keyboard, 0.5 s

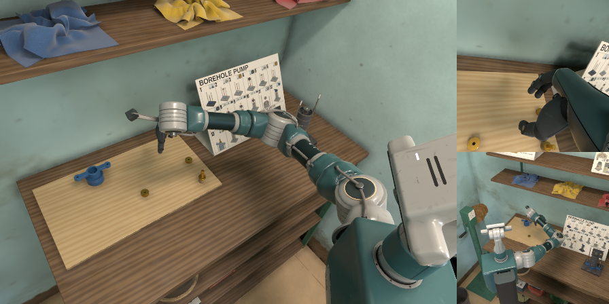R -133 704 689, -15 99 -2, -8 1 100, 51, tips 15 14 124, 24 79 126, 6 80 125, -10 40 66, -21 39 59. Base. Camera 886, 8 72 69, 99 -12 0

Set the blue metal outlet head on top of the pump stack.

> a117 f11 s21 k1 q11 j1
